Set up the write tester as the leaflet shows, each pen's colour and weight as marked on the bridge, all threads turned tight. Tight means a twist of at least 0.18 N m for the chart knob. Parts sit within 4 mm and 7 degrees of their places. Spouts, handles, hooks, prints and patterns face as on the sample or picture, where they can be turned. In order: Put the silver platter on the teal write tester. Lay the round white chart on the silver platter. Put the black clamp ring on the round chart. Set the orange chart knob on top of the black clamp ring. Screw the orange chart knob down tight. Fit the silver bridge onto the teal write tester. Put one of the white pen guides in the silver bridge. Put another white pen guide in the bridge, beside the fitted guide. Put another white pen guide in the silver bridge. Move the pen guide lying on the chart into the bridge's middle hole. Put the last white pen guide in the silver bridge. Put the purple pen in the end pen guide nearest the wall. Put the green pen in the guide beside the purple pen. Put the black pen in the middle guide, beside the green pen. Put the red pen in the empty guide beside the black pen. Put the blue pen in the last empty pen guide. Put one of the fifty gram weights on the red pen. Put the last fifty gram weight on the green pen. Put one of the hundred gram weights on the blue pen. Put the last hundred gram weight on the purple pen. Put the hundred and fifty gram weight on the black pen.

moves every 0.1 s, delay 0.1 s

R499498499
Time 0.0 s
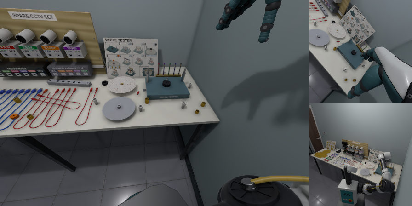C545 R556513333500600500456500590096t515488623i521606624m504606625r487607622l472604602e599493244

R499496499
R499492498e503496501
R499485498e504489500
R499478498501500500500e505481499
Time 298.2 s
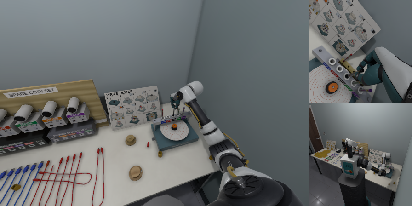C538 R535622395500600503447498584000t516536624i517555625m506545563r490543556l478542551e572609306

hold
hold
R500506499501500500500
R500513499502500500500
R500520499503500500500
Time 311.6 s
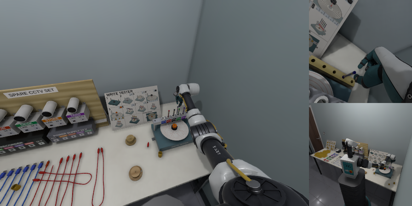C538 R550639424500600500472500596008t515530624i515564626m507543574r490540566l478539559e552599322

R499512499
R499518499
R499517499
R499515498
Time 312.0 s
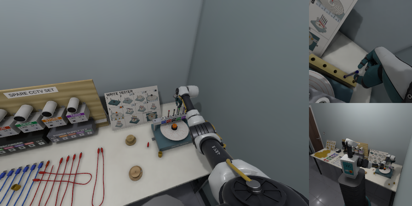C538 R550646424500600500472500596008t515530624i515564626m507543574r490540566l478539559e551599322

R499511498t499504500i500495500
R499507498
Rt500504500i501494500
Rt500504500i501494500
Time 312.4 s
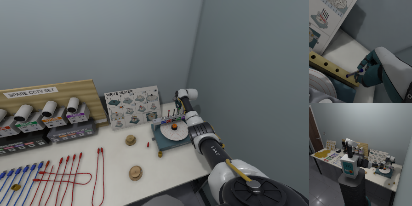C538 R549650424500600500472500596003t515534624i516559626m507543574r490540566l478539559e550599322

Rt500504500i501494500
R500498498t500502500
Rt501504499i501495498
Rt501508497i501492496m500500497r500501498l501501498
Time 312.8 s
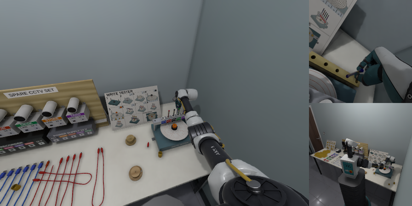C538 R550650424500600500472500596000t515534625i516556626m507543574r490540566l478539559e550599322

Rt502512496i502489495r500500497
Rt501511496m500500497l501501497
Rt501511496m500500497r500500497
Rm500500497r500500497l500500498
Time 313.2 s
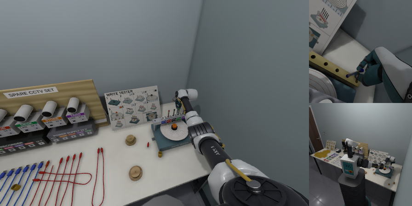C538 R550650424500600500472500596000t515536624i517555625m507543570r490540563l479540556e550599322

Ri501489496m500500497l500500498
Rt501511497m500500497r500500497l500500498
R499497497
Rm500500497r500501497l500501498
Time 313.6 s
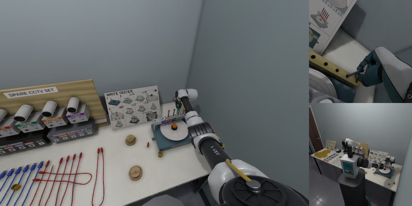C538 R549650424500600500472500596000t515536624i516555625m507543567r490540559l479540554e550599321

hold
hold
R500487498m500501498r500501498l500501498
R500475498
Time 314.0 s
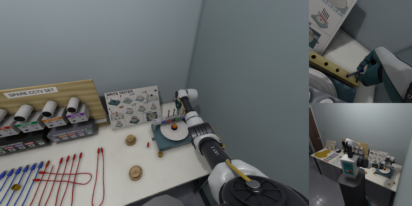C538 R549649424500600500472500596000t515536624i516556625m507544565r490541557l478541552e551600321

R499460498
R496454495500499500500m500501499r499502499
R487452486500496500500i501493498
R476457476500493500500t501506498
